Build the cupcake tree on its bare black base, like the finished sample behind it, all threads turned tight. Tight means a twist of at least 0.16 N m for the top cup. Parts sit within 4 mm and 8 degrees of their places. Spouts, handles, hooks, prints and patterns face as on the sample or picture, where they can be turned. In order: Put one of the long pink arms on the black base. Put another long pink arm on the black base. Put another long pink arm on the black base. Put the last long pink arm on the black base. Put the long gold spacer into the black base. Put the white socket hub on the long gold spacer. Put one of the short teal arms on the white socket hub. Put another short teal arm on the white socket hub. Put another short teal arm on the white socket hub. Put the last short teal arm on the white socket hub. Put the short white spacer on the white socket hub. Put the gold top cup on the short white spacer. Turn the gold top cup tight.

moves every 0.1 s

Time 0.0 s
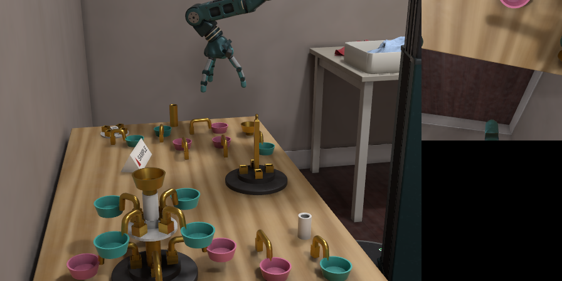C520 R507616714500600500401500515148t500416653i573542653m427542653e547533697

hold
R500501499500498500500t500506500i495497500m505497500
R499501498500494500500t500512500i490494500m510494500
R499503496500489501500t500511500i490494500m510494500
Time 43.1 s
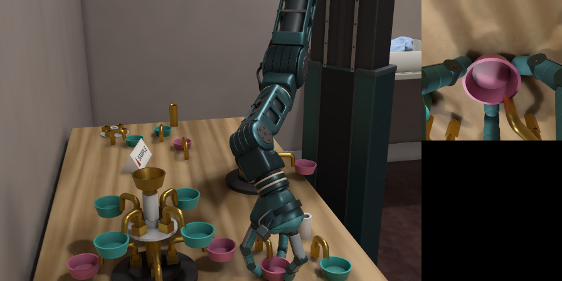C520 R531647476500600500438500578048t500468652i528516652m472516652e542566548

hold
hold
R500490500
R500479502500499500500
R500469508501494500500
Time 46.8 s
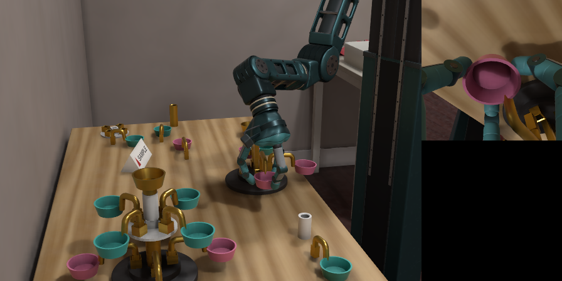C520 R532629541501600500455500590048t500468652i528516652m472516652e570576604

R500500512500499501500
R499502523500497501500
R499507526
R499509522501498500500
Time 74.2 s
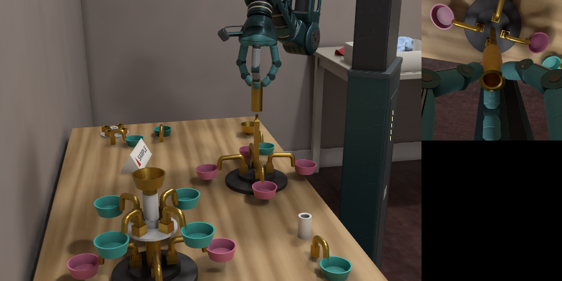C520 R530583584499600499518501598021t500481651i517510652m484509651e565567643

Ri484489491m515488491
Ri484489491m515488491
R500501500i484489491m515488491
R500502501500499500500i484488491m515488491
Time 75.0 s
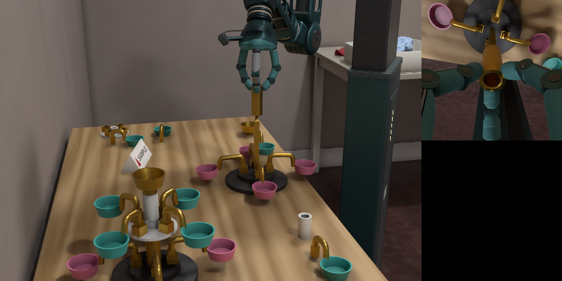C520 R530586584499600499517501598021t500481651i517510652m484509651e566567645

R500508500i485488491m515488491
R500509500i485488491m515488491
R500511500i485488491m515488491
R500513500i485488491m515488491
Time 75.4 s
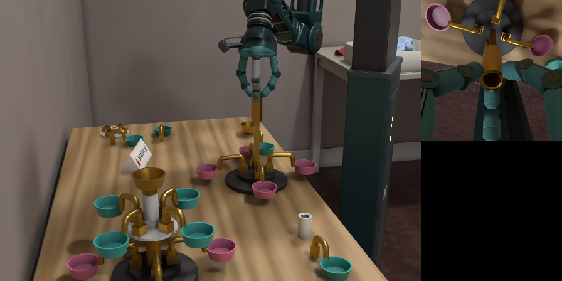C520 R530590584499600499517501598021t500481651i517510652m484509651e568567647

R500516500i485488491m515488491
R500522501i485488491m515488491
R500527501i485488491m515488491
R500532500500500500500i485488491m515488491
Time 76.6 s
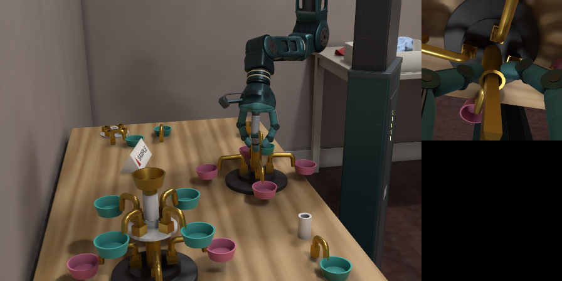C520 R530625584499600499517501598022t500481652i517510652m484509651e573567655

R500506501i485488491m514487491
R500502500i485488491m514487491
Ri485488491m514487491
Ri485488491m514487491
R500502501i485488491m514487491
Rt500509496i490492495m509491495
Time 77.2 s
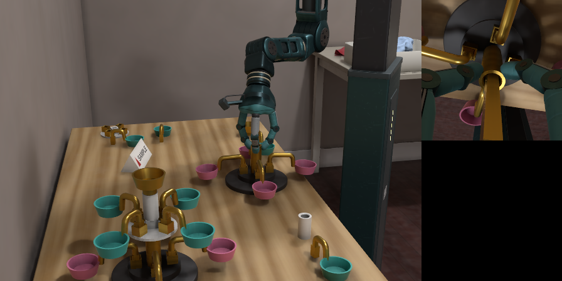C520 R529625584499600498517502598021t500481651i517510651m484509651e574567655

Rt500502499i498498499m502498499
R501501501t500499500i501500500m499500500
R501500501t500499500i501501500m499501500
Rt500498500i501501500m499501500
R500498500t500498500i502501500m498501500
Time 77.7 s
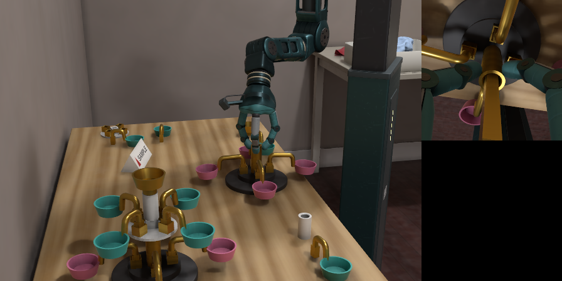C520 R530625584499600499517501598026t500479652i519511652m482510652e574567655

Rt500493500i506503500m493504500
hold
Rm495503501
Rt500498501
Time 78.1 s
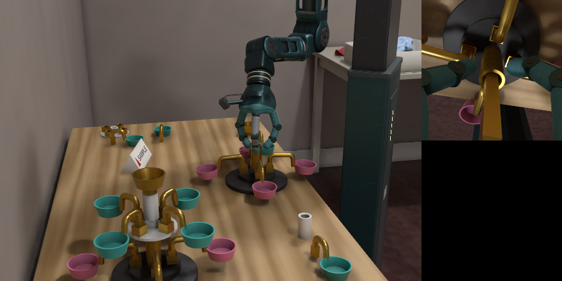C520 R530625584499600499517501598038t500472652i524514652m477514652e574567655

hold
R500497500m499500500
R500488500i501500501
R500476500t500496500i504502501m497502500
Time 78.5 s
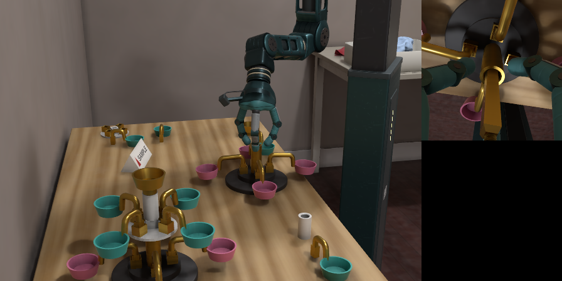C520 R530622584499600499517501598041t500471653i525515652m475515652e574567655

R500462500t500491500i508505501m492505500
R499452500t500486500i512507500m488507500
R497450502500501500500t500486500i512507500m488507500
R492455506500503500500
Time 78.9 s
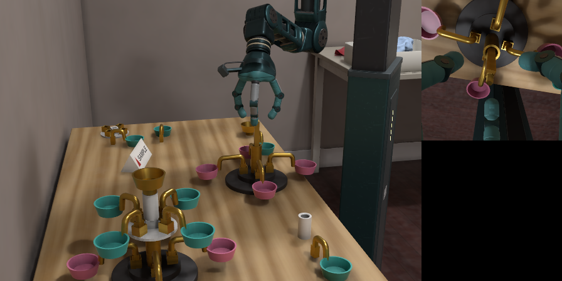C520 R529602585499600498518502598070t500456653i537521653m463521653e572567653

R480465515501508499500
R468476526501513499500
R457484535502516499500
R451489541502518499500
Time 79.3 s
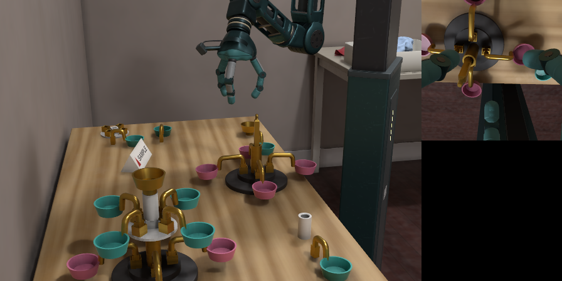C520 R515593597500600499536500593075t500454653i540523653m461523653e568567649

R449491542502519500500
R449493543501519500500
R449494544501518500500
R449494544501517501500
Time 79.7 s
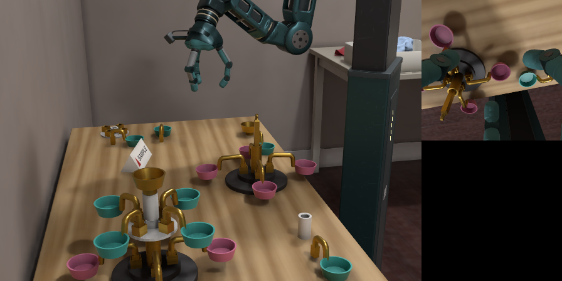C520 R494590615501600500560500580075t500454653i540523653m461523653e560566647

R449494545501515501500
R450493545501514501500
R451493545501512501500
R451493545501511501500
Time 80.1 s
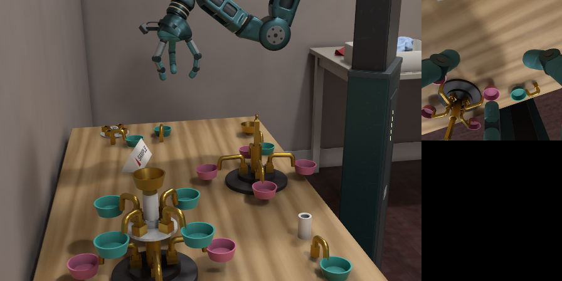C520 R474587634500600500574500567075t500454653i540523653m461523653e545563648

R451492546500510500500
R452491547500509500500
R453491547501509501500
R453491547501508501500
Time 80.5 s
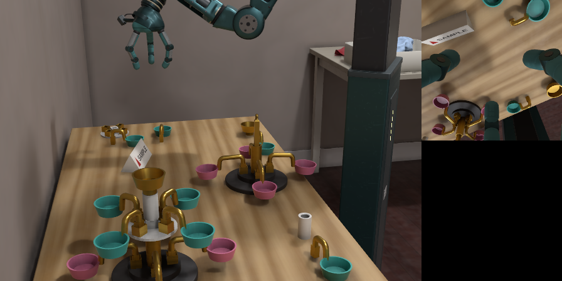C520 R454583654501600500583499556075t500454653i540523653m461523653e529556655

R454490547500508501500
R454490548500507501500
R455490548501508500500
R457489547501508500500
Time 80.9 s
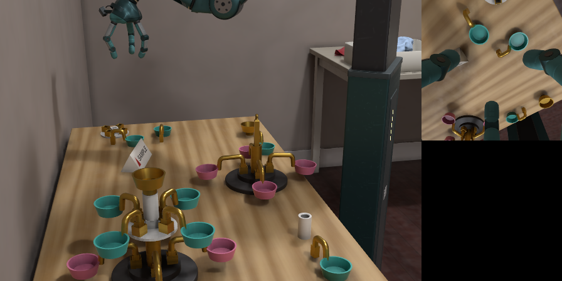C520 R435579675502600500588499547075t500454653i540523653m461523653e513543665

R462489543501508501500
R469490536500507502500
R479493525501505502500
R487495515501503502500
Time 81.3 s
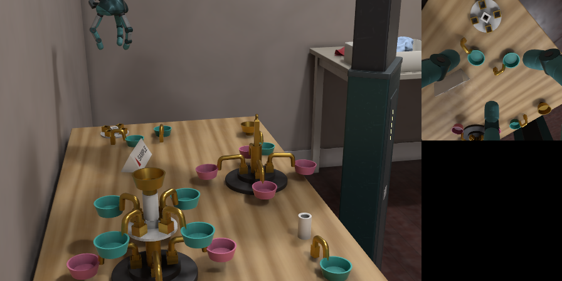C520 R424575689501600500592499539075t500454653i540523653m461523653e502528674

R494498506
hold
hold
hold
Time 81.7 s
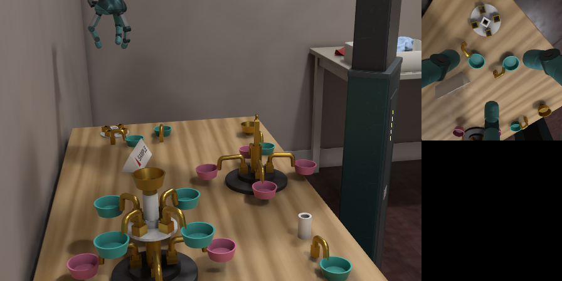C520 R423575689500600500592500538075t500454653i540523653m461523653e501526674

hold
hold
R500503500
R500508500e500507500
R500514500e500514500
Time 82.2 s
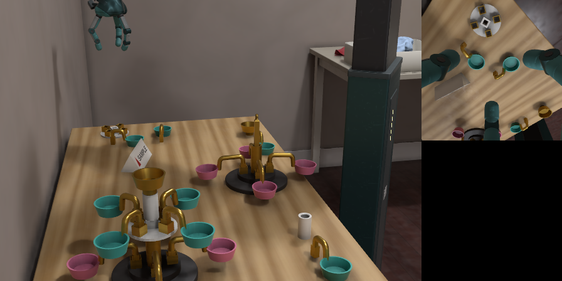C520 R423576689500600501592500538075t500454653i540523653m461523653e502527674

R500518500e500519500
R500521500e500520500
R500526500e500521500
R500524500e500521500
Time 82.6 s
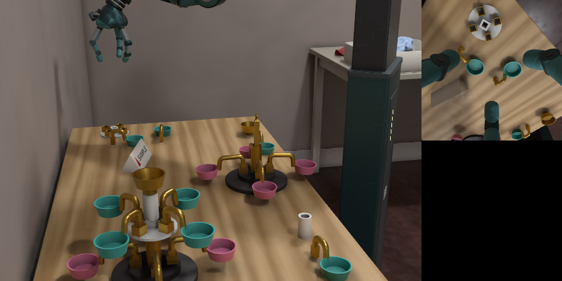C520 R423586689500600500592500538075t500454653i540523653m461523653e502536674

R500521500e500521500
R500519500e500520500
R500519500e500519500
R500518500e500519500
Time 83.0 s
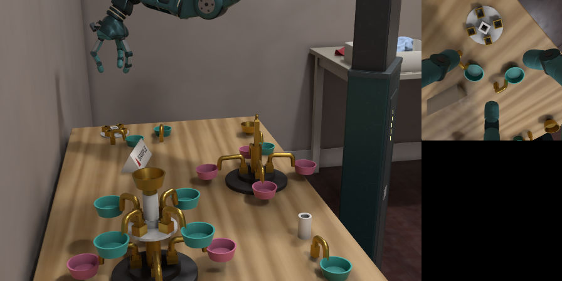C520 R423594689500600500592500538075t500454653i540523653m461523653e502544674

R500520500e500520500
R500520500e500520500
R500520500e500520500
R500519500e500520500
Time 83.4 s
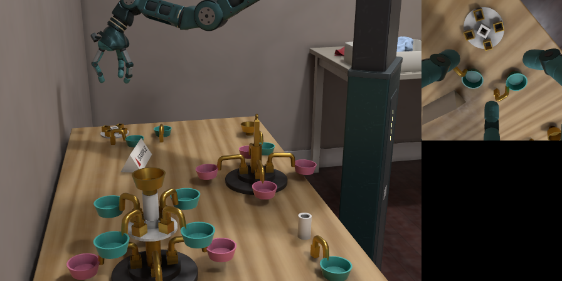C520 R423604689500600500592500538075t500454653i540523653m461523653e502552674

R500520500e500520500
R500520500e500520500
R500520500e500520500
R501519500e500520500
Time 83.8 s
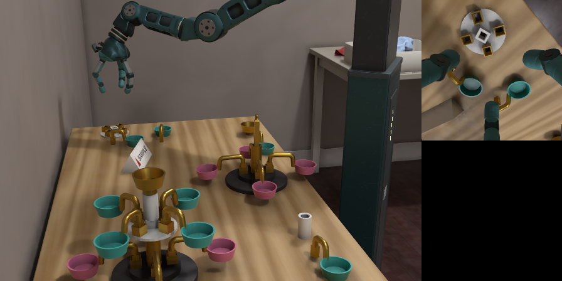C520 R423612689500600500592500538075t500454653i540523653m461523653e502561674

R501518500e500519500
R500518500e499518500
R500519500e499519500
R500519500e499519500
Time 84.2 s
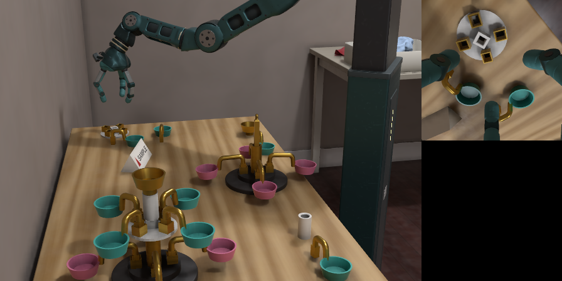C520 R423619689500600500592500538075t500454653i540523653m461523653e502569674

R500518500e499519500
R500518500e499519500
R500519500e499519500
R500519500e500519500
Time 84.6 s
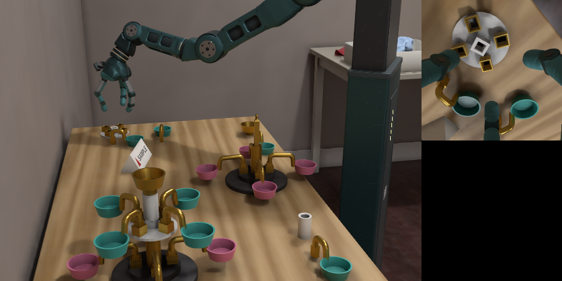C520 R423628689500600500592500538075t500454653i540523653m461523653e502577674

R500519500e500519500
R500517500e499519500
R500514500e499519500
R500508500e499514500
